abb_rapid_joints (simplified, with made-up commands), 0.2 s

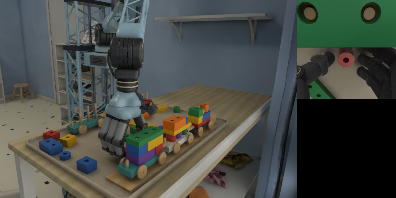R joints 28 67 -29 62 31 58 38, 699 -585 39, 0 -1 -100, -11 -99 1, 43, tips 0 -34 175, 30 33 178, 0 32 178, -30 33 178. Torso joints 485. Base. Camera 1096 -1063 357, -54 80 -26, 82 57 2
MoveAbsJ [28.5,66.5,-28.7,62.4,30.9,57.8,37.8], v10, fine, tool0;
g_MoveTo 42.5;
Set_thumb [0.0,-34.3,175.4];
Set_index [30.3,33.0,177.8];
Set_middle [0.0,31.5,177.9];
Set_ring [-30.3,33.0,177.8];
Set_torso [484.6];
Set_base [0.0,0.0,0.0];

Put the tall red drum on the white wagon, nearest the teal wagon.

g_MoveTo 24.9;
Set_thumb [0.0,-26.8,175.8];
Set_index [30.3,34.2,177.7];
Set_middle [0.0,21.0,177.9];
Set_ring [-30.3,34.2,177.7];
Set_base [0.1,0.0,0.0];
